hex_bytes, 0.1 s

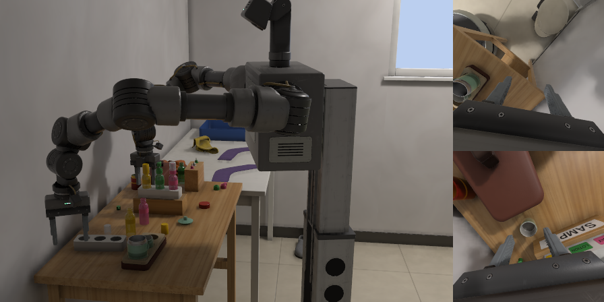R -321 654 1985, 1 100 0, 93 -1 -37, 61. L -419 581 1294, 0 100 0, -95 0 -31, 68. Camera 733, 0 26 97, 100 0 0

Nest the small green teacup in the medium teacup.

8047FE80E80080080073180080080080080080062D
